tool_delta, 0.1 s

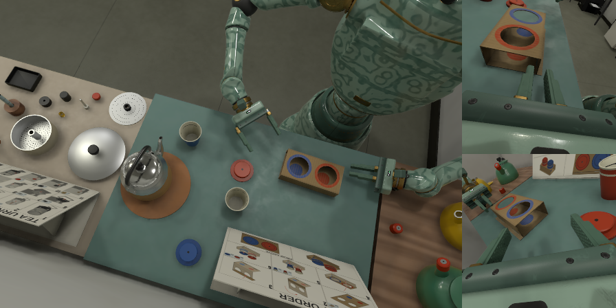R 155 946 389, 53 25 -81, -85 12 -52, 101. L 465 978 296, -88 38 29, 32 1 95, 19. Base. Camera 1019, 4 94 34, 100 -5 0

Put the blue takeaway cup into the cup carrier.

R502506484486504512500 L500500500 B500500500
